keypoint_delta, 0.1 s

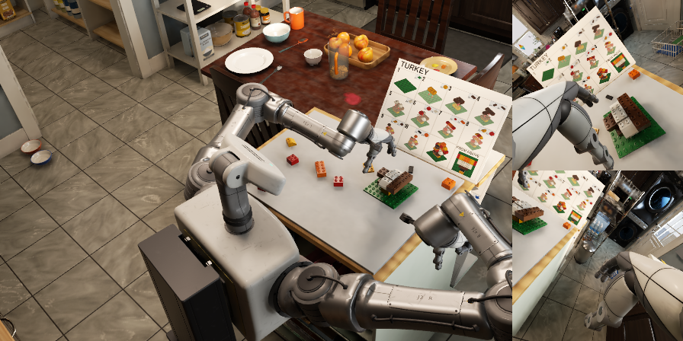R 373 1135 866, 0 100 0, 80 0 60, 74, tips 11 6 134, 25 96 135, 7 96 135, -11 43 71. L 266 1156 1272, 0 100 1, -75 0 -66, 104, tips 9 9 133, 26 -111 135, 7 -112 135, -11 -44 71. Base. Camera 1291, -8 67 74, 99 11 0

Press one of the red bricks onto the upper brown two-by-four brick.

R500500500497500497504500503t500500500i500500500m500499500r500500500 L494491503510500515489500484t502489500i500511500m500509500r500500500 B500500500
